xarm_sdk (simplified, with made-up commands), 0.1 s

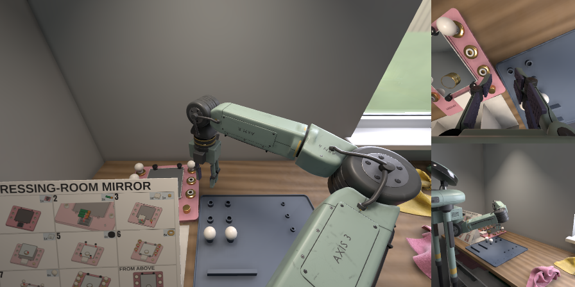R 666 30 120, 1 1 -100, -41 -91 -1, 44. Base. Camera 244 0 549, 83 0 -56, 0 -100 0
arm.set_servo_cartesian([666.3, 30.5, 119.9, -179.6, -0.3, -24.2])
arm.set_gripper_position(313)
base.move(0.0, 0.0, 0.0)

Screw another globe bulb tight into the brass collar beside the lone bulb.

arm.set_servo_cartesian([616.2, 4.6, 119.9, -180.1, 0.1, 1.8])
base.move(-0.1, 0.1, 0.0)
